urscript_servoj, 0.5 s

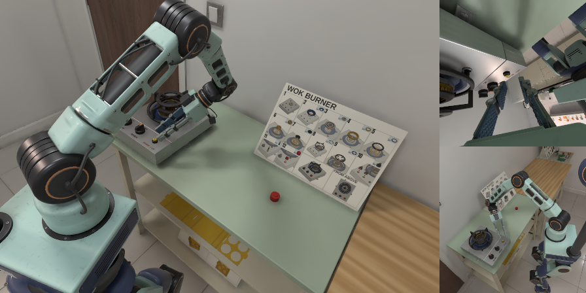R joints 29 52 16 89 19 81 33, 431 9 124, -44 64 -63, -84 -55 3, 34. Torso joints 375. Base. Camera -206 -373 739, 71 18 -68, 32 -95 7
servoj([0.5023, 0.9144, 0.2718, 1.5571, 0.3249, 1.4158, 0.5751])
rq_move(192)
set_torso([0.375])
set_base([0.000, 0.000, 0.0000])

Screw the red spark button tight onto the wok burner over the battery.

servoj([0.4978, 0.8484, 0.2299, 1.4979, -0.0060, 1.4433, 0.2631])
rq_move(174)
set_base([0.000, 0.000, -0.0002])
